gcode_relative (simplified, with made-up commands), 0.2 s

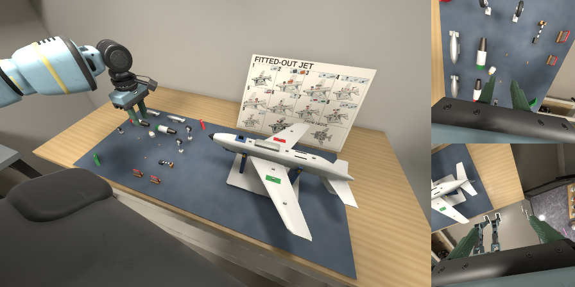R 421 -304 364, 0 0 -100, 0 -100 0, 110. L 476 499 128, 0 -1 -100, -99 -12 0, 33. Base. Head 29 46. Camera 192 39 491, 61 33 -72, 48 -88 0

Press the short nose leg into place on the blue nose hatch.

T2 G91 G1 X-7.8 Y53.4 Z-14.0
